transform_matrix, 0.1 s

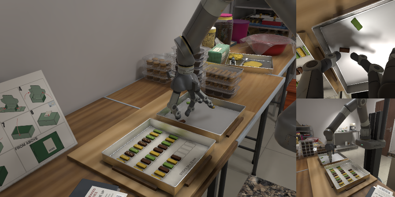R 540 70 63, 0 1 -100, -22 -98 -1, 25, tips 0 -25 176, 30 122 159, 0 23 178, -30 125 157. Camera -60 897 608, 63 -65 -43, -72 -69 -1
matrix: 0.976 -0.217 0.005 0.540 -0.217 -0.976 0.009 0.070 0.002 -0.010 -1.000 0.063; gripper: 0.025; thumb: 0.000 -0.025 0.176; index: 0.030 0.122 0.159; middle: 0.000 0.023 0.178; ring: -0.030 0.125 0.157

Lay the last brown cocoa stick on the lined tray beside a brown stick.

matrix: 0.976 -0.216 0.003 0.543 -0.216 -0.976 0.009 0.071 0.001 -0.009 -1.000 0.046; gripper: 0.016; thumb: 0.000 -0.021 0.176; index: 0.030 0.125 0.156; middle: 0.000 0.019 0.178
